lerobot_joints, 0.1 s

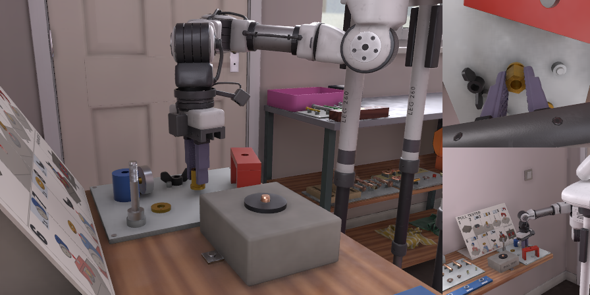R joints 57 95 -92 120 -86 86 -124, 661 17 34, -1 0 -100, -9 100 0, 21. Torso joints 559. Camera 934 617 256, -46 -85 -25, -88 47 0
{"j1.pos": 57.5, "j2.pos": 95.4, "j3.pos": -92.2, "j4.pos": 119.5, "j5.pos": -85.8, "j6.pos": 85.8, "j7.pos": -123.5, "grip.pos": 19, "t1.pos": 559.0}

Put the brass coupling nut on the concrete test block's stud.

{"j1.pos": 54.8, "j2.pos": 97.3, "j3.pos": -89.3, "j4.pos": 118.9, "j5.pos": -82.7, "j6.pos": 87.4, "j7.pos": -121.4, "grip.pos": 12, "t1.pos": 559.0}
